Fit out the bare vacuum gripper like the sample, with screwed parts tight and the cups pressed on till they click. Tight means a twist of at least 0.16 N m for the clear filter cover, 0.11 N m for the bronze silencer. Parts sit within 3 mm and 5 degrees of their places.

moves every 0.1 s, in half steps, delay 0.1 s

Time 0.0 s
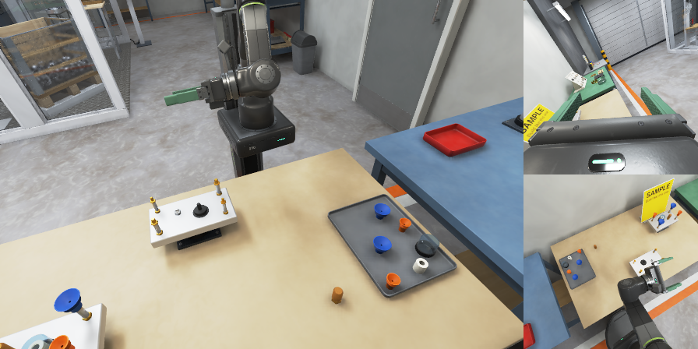C541 R442568399403507478482532593110e491495469

hold
B503496500
B510485500
B519472500
R495504493 B525464501
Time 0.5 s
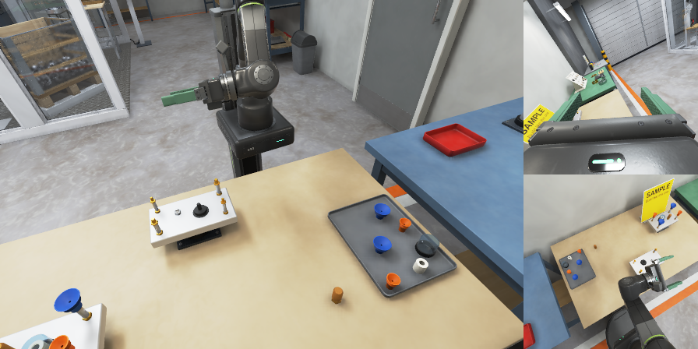C541 R439568393403507478481533593110e487495463

B526463501
B522468500
B514480500
hold
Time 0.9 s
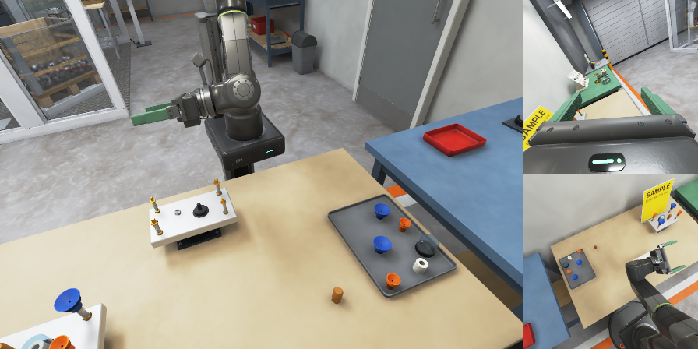C541 R429569377403507478482532593110e479495448

R506494510
hold
hold
hold
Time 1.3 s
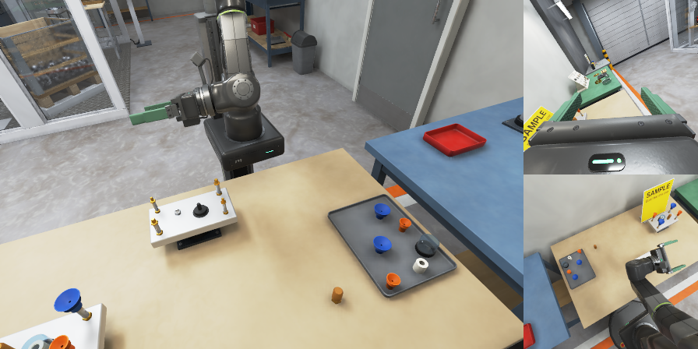C541 R430568378403507478481532593110e479495449

hold
hold
R514504489501502498492
R529510477502504496474
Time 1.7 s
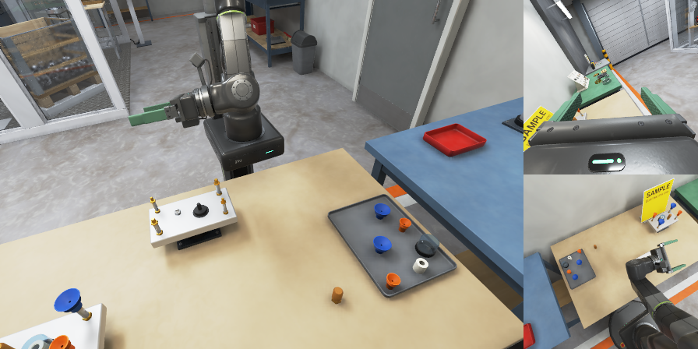C541 R431569377403508479482532593110e479496448

R541516471504508491500
R544518470505512485460
R541516471507516481500
R538516477506518479474
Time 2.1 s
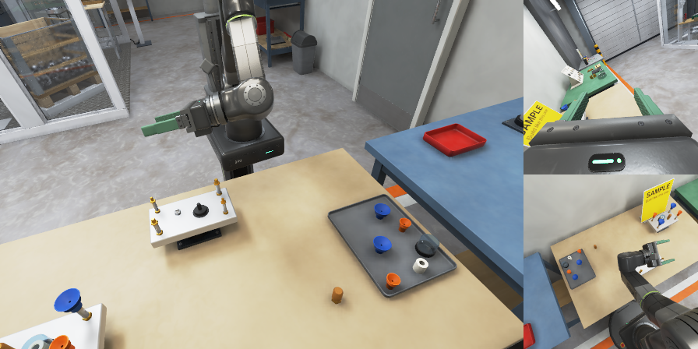C541 R440572370402518488494530595070e484498441

R536516482505520476500
R535516484506522474488
R535516484504522473500
R535518484503522472495
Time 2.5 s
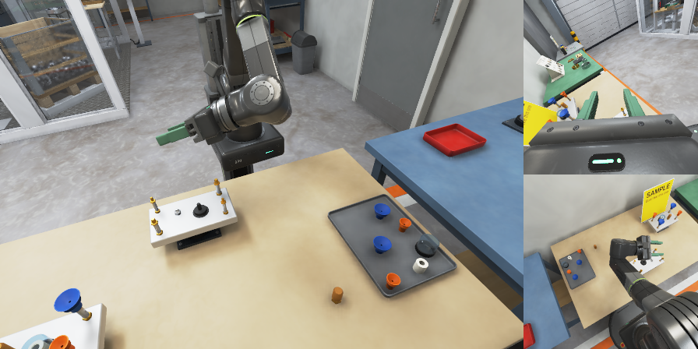C541 R448576366407537504514525596046e488501435

R537518485501524471500
R539518484501524471500
R539516484498524472500
R539516484496526471500
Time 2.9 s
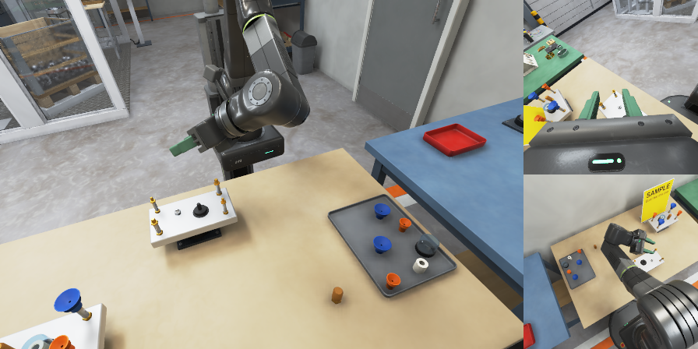C541 R457580362419555520536519591041e490504429

R539516484494526472500
R540516482493526474500
R542516483491526473500
R542516483491526473500
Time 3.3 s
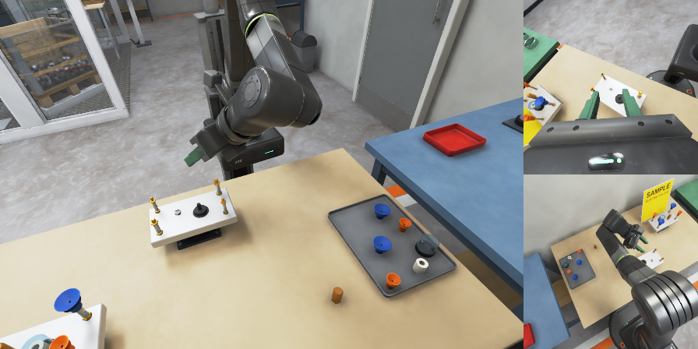C541 R466584358438572531557514581041e491508423

R542516483487526476500
R543516481487526478500
R546514480487528480500
R548516479489530486500
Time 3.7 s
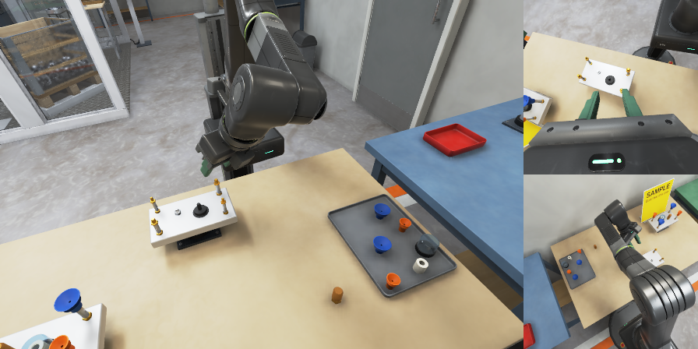C541 R476588353458584535574510566041e491510420

R550518480494534490500
R552516481498536495500
R550516480499538497500
R552518481499538497500
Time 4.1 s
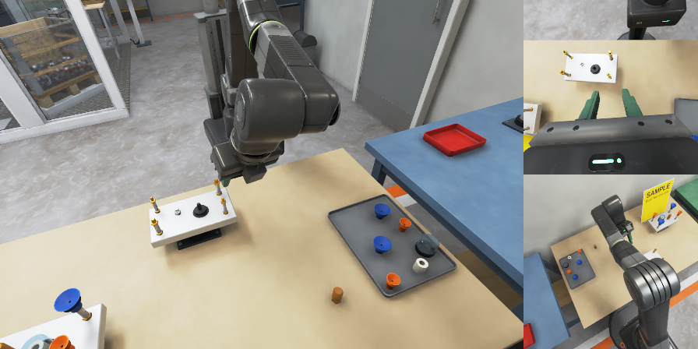C541 R487592348472586542590508543041e494516412

R552518481499538497500
R554516482496536498500
R554516482496536498500
R554518482497538496500
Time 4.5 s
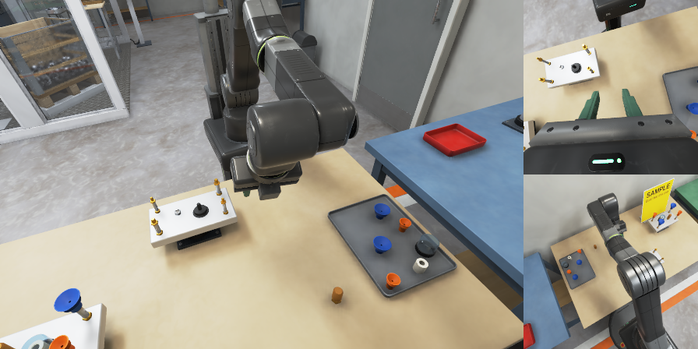C541 R499596344486587547598507517041e497522406

R554518482499538497500
R554518482499538497500
R555518483496538498500
R555518483496538498500
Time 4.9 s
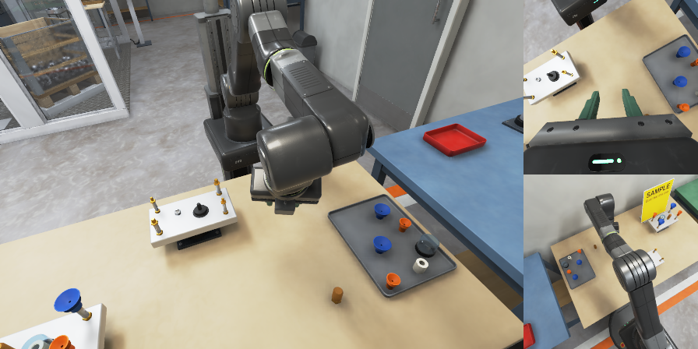C541 R511600339501588547599506487041e499527401

R555518485496536498500
R553520484496536498500
R555518485496538498500
R556518486496538498500
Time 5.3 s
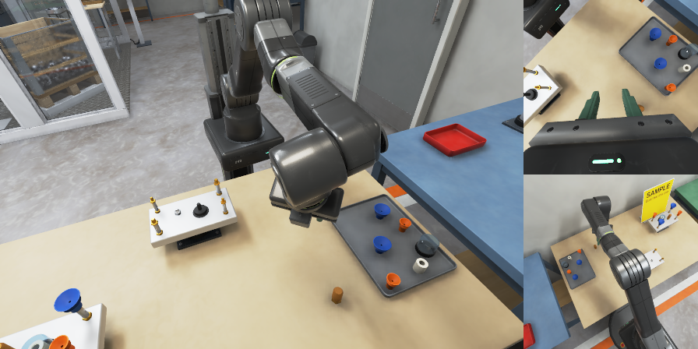C541 R523605335514589543591505460041e501530399

R555518487499538497500
R553518488502536496500
R550516489508534493500
R548514493513534488500
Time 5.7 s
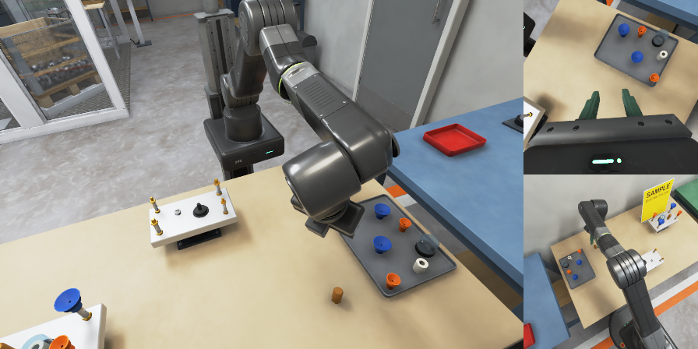C541 R535609332528587540577504437041e503533398

R548514493513532487500
R547514495512532484500
R550514494511532483500
R548514493510532485500
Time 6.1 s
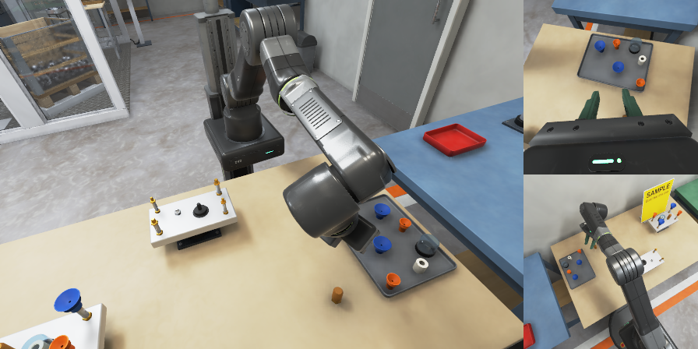C541 R546613330547579539560504420041e503536395

R549514495510534485500
R549514495508534484500
R549514495504534482500
R549516495503532481500
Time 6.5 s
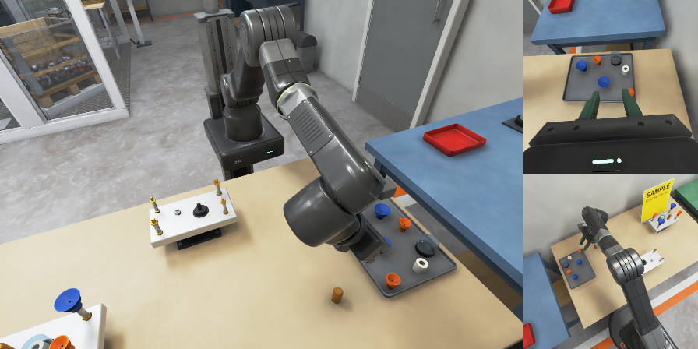C541 R557616328565570529538504408041e503536396

R549514495503532481500
R551516496502534483500
R553518497500532482500
R554518500499530484500
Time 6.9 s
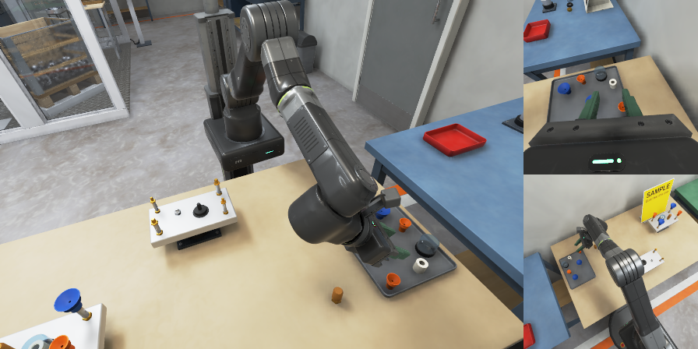C541 R569620327579560513515502401041e504534397

R561524503498528486500
R565530508497524487500
R558532509499516493500
R547528510499508497500
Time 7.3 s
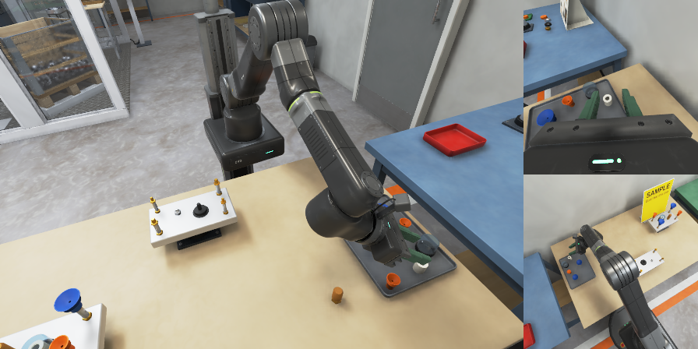C541 R582627328585553498497501400041e509535398

R530524508
R515518505
R506506501
hold
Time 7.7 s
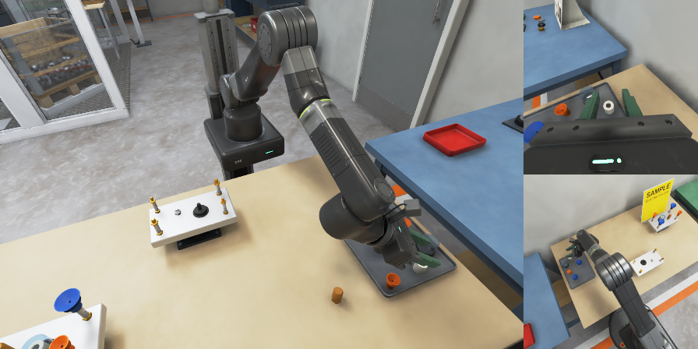C541 R587631328585553497496500400041e512538398

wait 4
R498498504
hold
hold
hold
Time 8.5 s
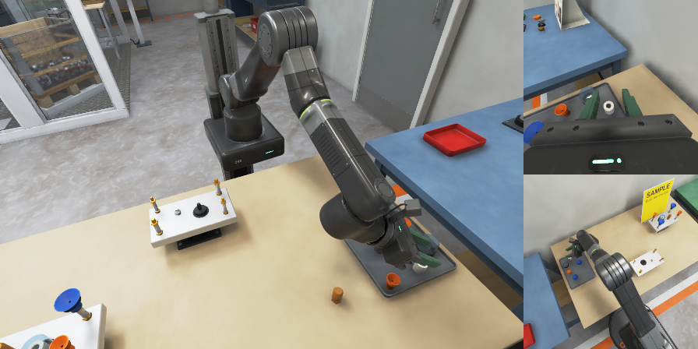C541 R587631329585553497496500400041e512537398

R498500499
R499502497
hold
R499500502
hold
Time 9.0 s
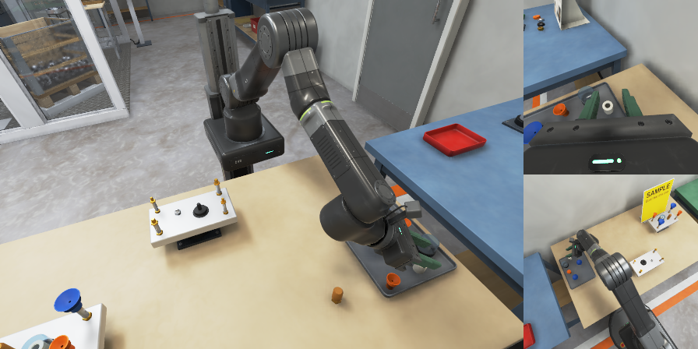C541 R587631328585553497496500400041e512538397

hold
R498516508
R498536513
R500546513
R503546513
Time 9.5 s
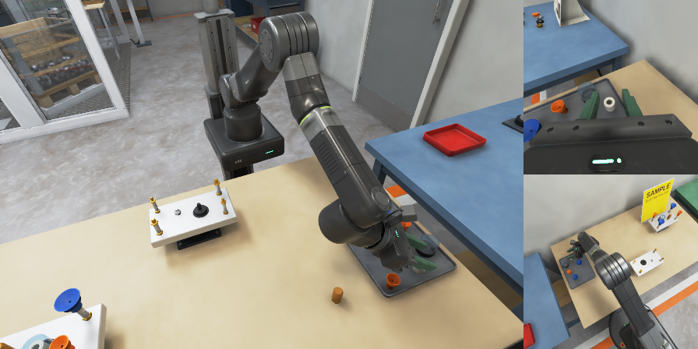C541 R587638330585553497496500400041e513541396

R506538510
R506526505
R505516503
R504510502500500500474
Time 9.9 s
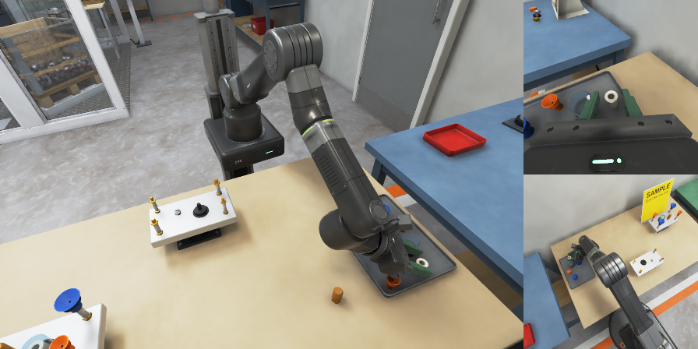C541 R588645331585553497496500400041e515545394

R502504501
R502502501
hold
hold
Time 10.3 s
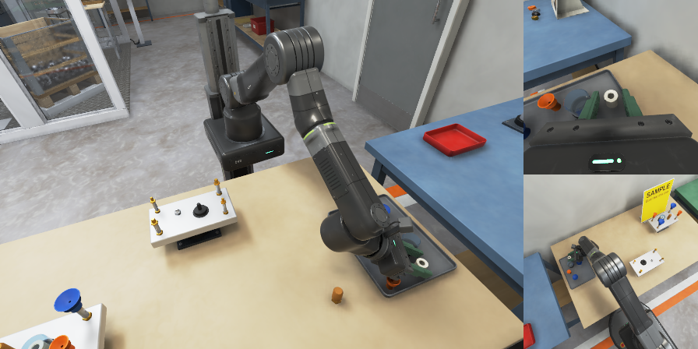C541 R589646331585553497496500400041e515546394

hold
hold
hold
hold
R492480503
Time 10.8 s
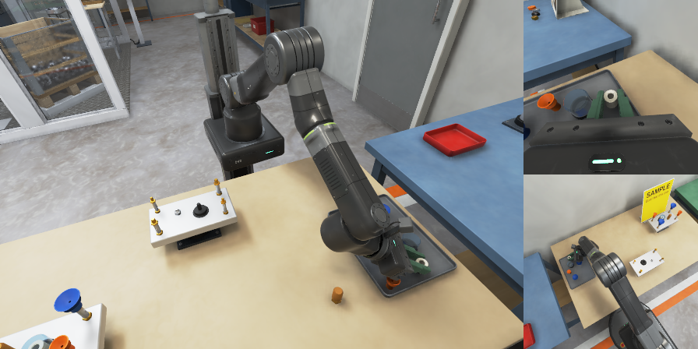C541 R589646331585553497496500400023e515546394

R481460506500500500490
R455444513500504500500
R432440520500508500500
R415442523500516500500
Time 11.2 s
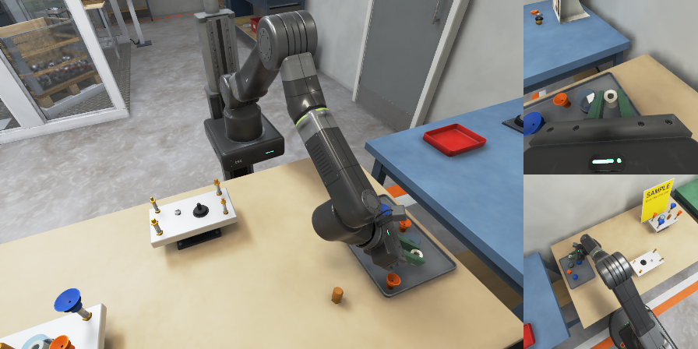C541 R580635333585553494493500400023e509535398

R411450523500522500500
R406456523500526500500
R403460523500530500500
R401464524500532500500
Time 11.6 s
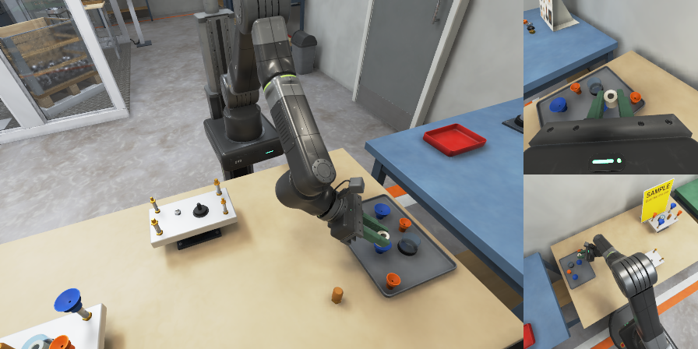C541 R559625338582553477473500404023e497520408

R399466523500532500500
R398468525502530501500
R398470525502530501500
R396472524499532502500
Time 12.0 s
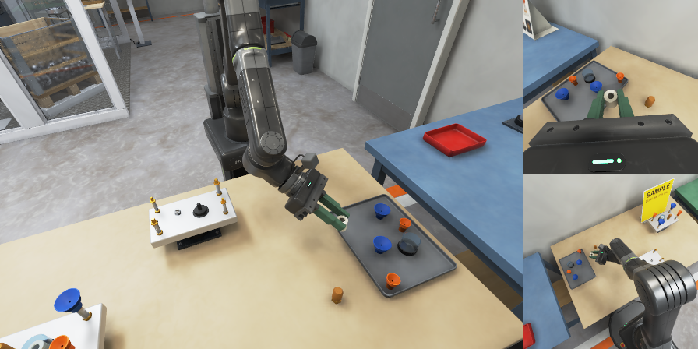C541 R539619343575553461454501411023e488511417

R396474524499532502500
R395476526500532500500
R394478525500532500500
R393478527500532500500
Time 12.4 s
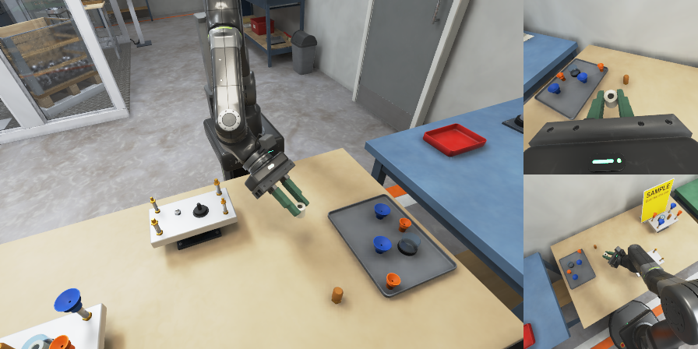C541 R513613349561553442431500428023e476501432

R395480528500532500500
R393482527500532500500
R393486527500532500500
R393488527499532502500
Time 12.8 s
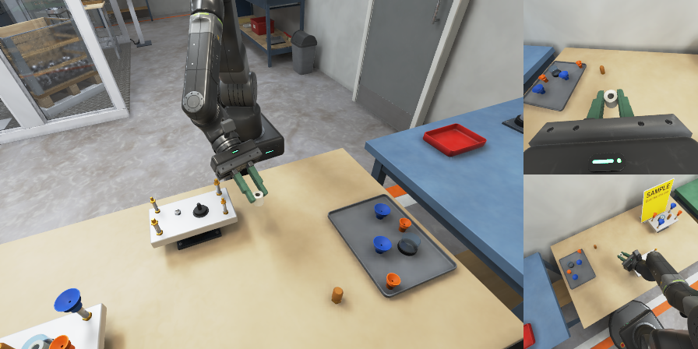C541 R489609355546553428416501446023e469497444

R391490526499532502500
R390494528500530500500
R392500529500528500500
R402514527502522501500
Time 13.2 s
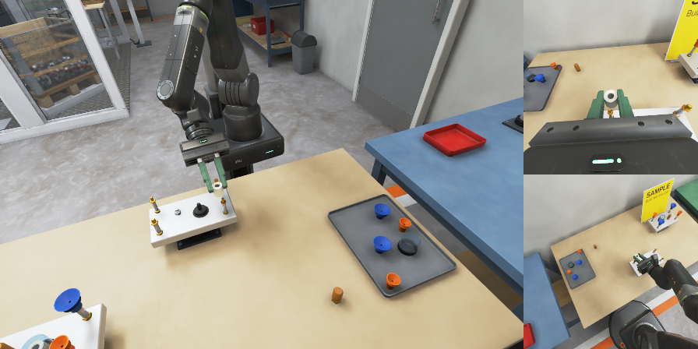C541 R465608361529553420406500467023e464495452

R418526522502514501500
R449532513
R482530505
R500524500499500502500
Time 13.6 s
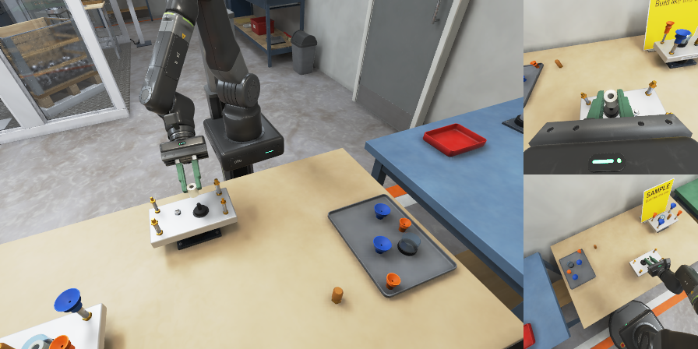C541 R453615364523553419404500473023e457497447

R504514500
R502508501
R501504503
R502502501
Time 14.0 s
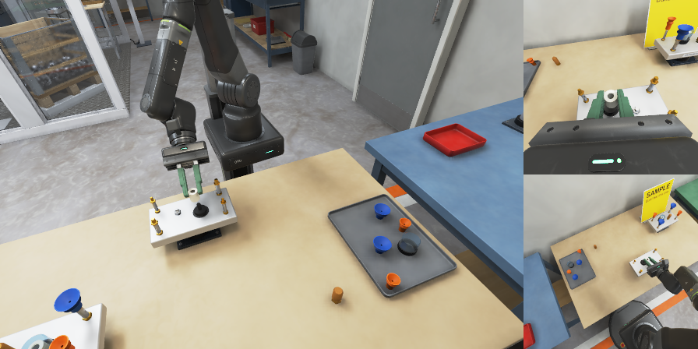C541 R453617364523553418404500473023e455498445

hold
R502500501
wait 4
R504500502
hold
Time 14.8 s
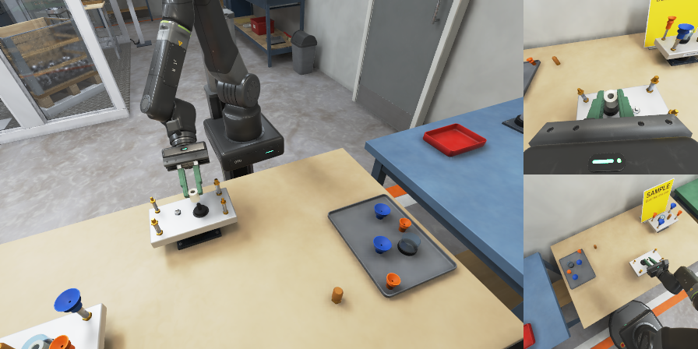C541 R453617364523553418404500473023e455499444

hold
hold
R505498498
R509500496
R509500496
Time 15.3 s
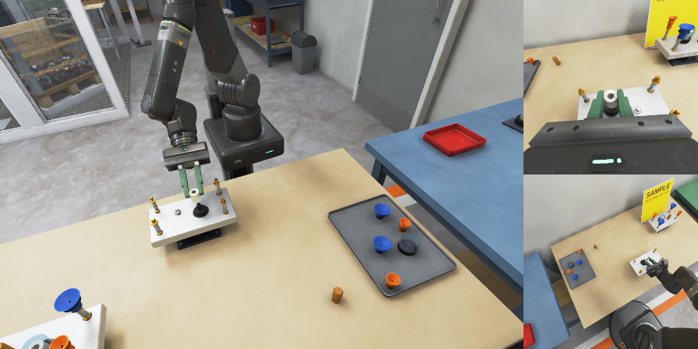C541 R454617363523553418404500473023e455499444

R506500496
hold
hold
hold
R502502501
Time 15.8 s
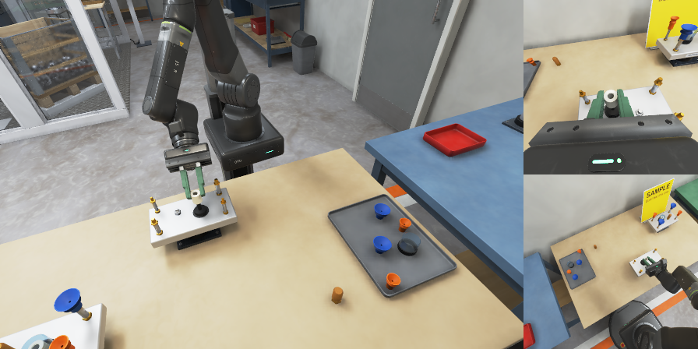C541 R455618363523553418404500473023e455499443

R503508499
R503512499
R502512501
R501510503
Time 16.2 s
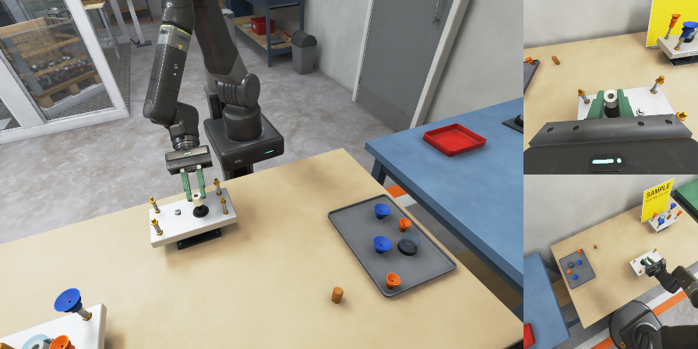C541 R455620362523553418404500473023e454500441

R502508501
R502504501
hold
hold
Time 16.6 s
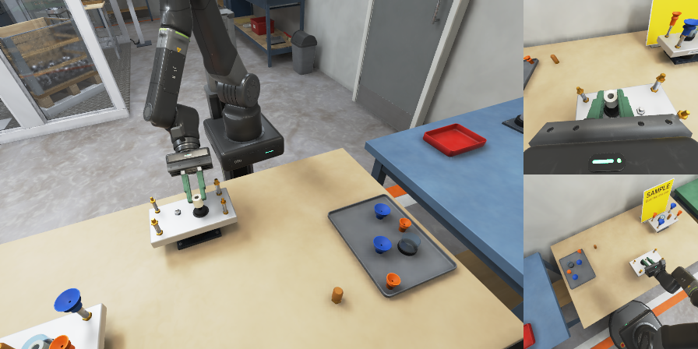C541 R455621362523553418404500473023e453501440

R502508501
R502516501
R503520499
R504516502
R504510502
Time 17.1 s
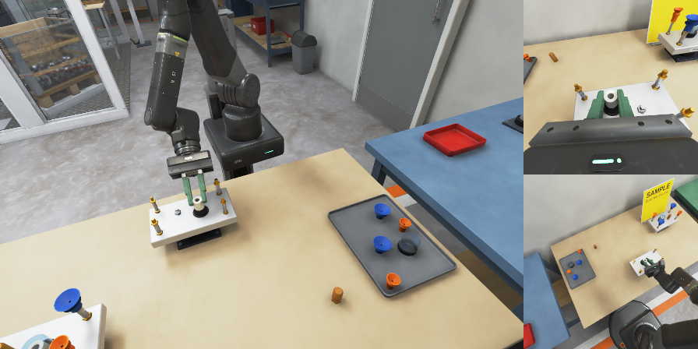C541 R455624362523553418404500473023e450503436

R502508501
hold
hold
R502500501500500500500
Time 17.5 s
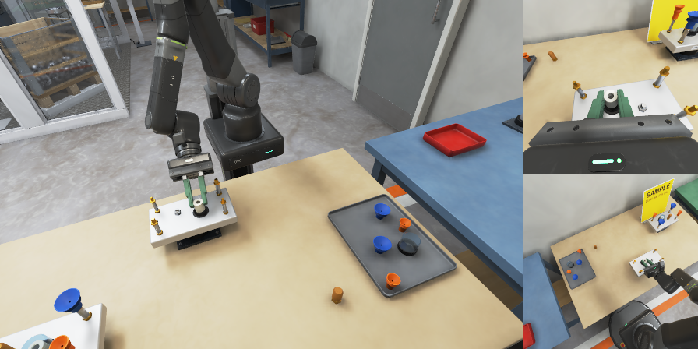C541 R455625363523553418404500473023e449503435

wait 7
R502500501500500500518
hold
hold
hold
R502498501
hold
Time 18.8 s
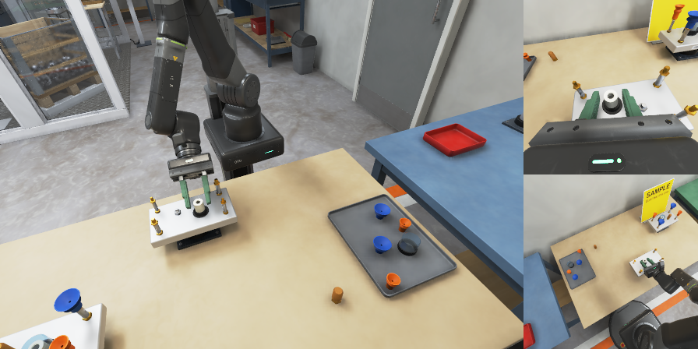C541 R455626362523553418404500473041e449504435

hold
hold
R504486504
R510468507
R531448509502498501500
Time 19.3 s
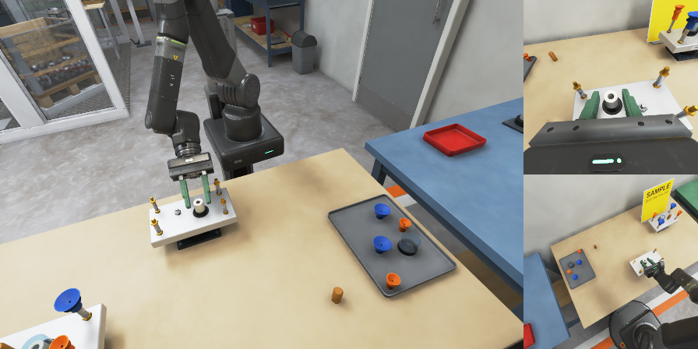C541 R455623363523553418404500473041e452501439

R555438507502494501504
R577446503502486501500
R587462496502476501509
R584476493504470502500
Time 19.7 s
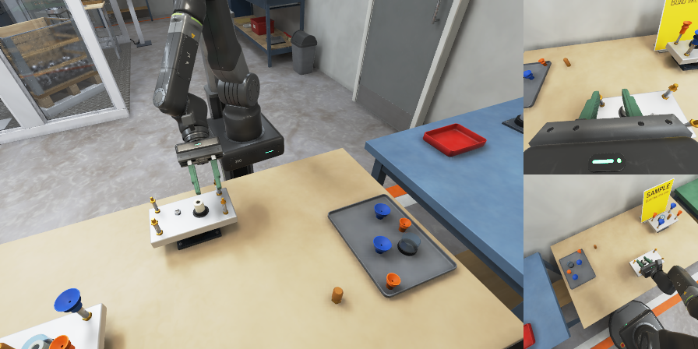C541 R468612364529554421406500465043e465495451

R579486494505468503505
R576492495507468504500
R575496493509468504505
R575498493510468507500
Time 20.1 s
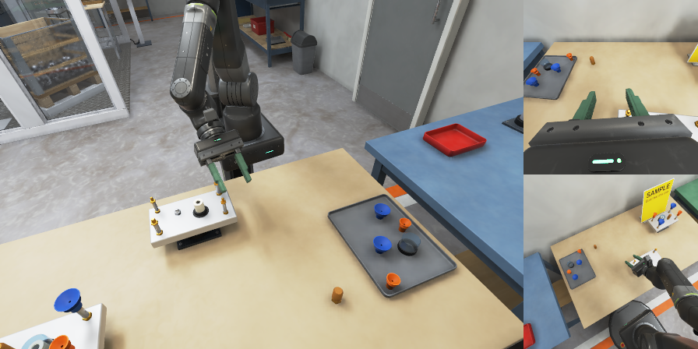C541 R486609362545558433417500444060e470495451

R576500495510468507500
R576502495509466509500
R575504493509466509500
R575506493508468511500
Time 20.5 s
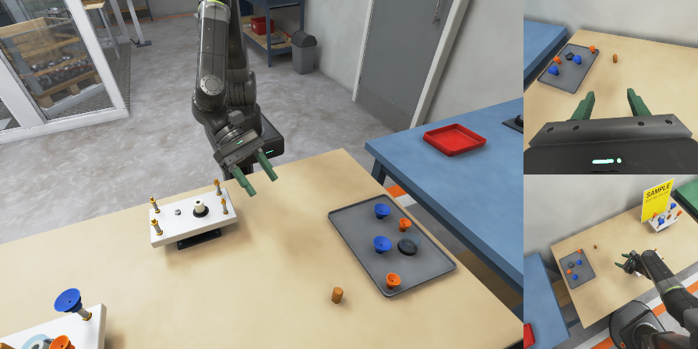C541 R502609360556566450434500425060e476496446

R574506494509468513500
R572508495509468513500
R570508495508468515500
R568510494508468515500
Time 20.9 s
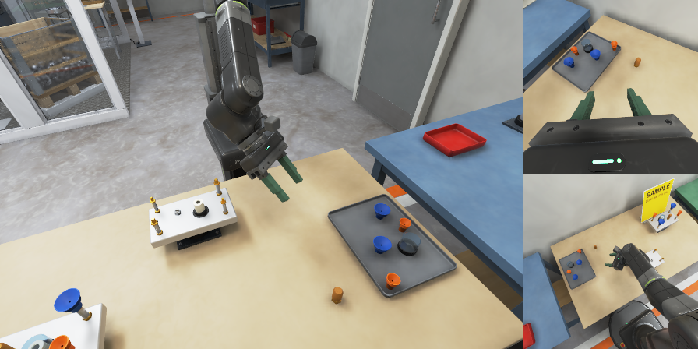C541 R518611359559575470454500411060e483499440

R566510493505468516500
R564510492505468516500
R564510492505470518500
R562512493502470519500
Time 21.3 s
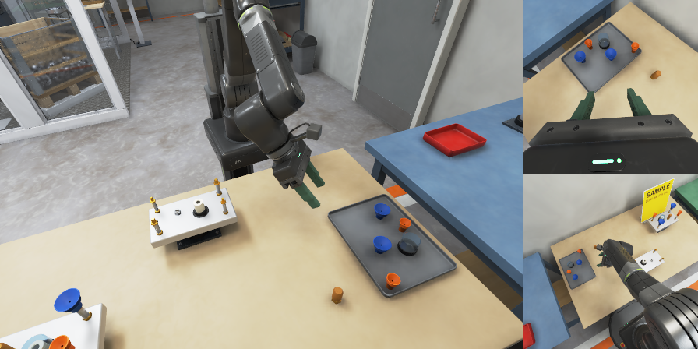C541 R533614357554583488477500403060e492503432

R562512493502470519500
R560512492502470519500
R560512492499470520500
R558512491499470520500
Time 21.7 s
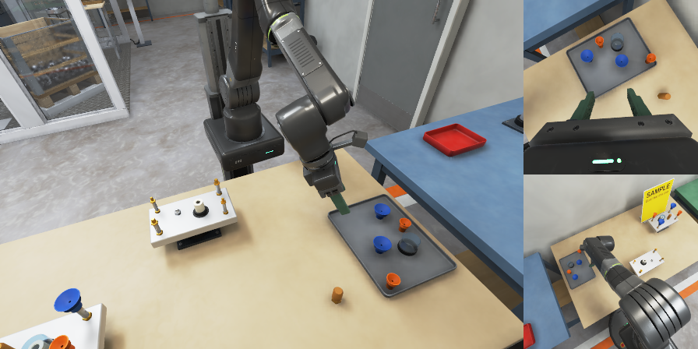C541 R545617355544590499497500400060e499507427

R556514490498472521500
R556516490496472521500
R556514490495470520500
R555514489494472521500
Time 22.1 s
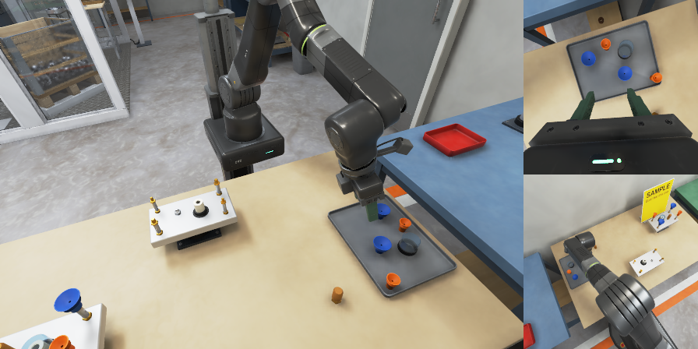C541 R559620352526596506523500403060e514517421

R553514488492472521500
R554516486490472520500
R556518486490472520500
R564522483491476518500
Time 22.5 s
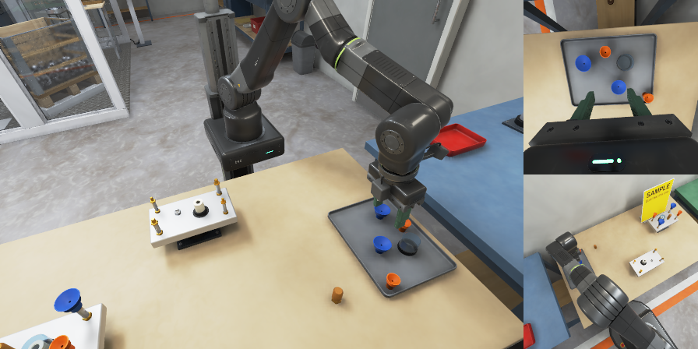C541 R572624349509599504543500410060e527526419

R569526483491482513500
R555528487494488508500
R536526491
R513520496
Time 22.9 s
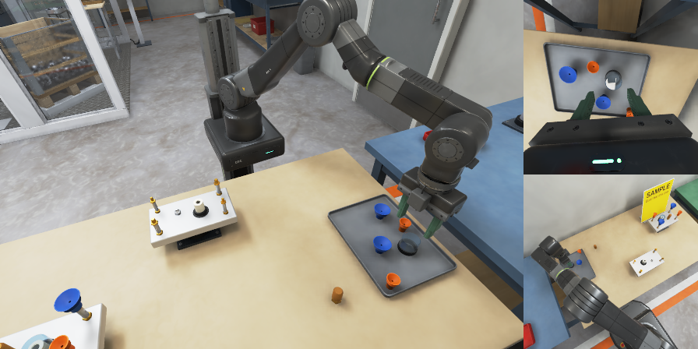C541 R585630345499600500554500416060e537537416

R503516499
R499512502
R499508502
R497502501
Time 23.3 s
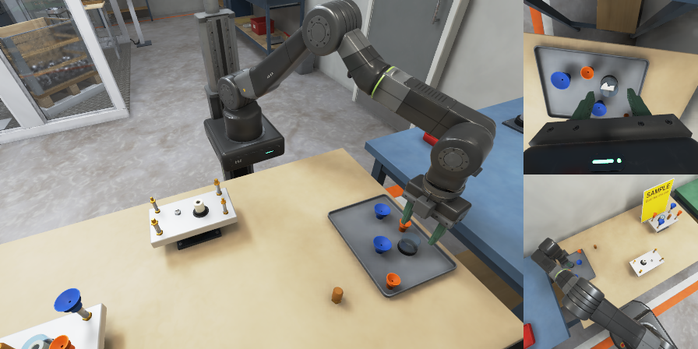C541 R586634345500600500554500416060e538539415

hold
R497498501
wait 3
R495498502
hold
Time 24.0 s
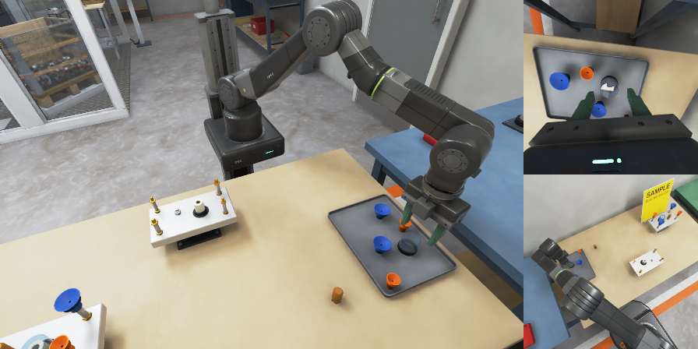C541 R586634345500600500554500416060e538539415

hold
R497498501
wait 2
R495514502
R492532503
R492540503
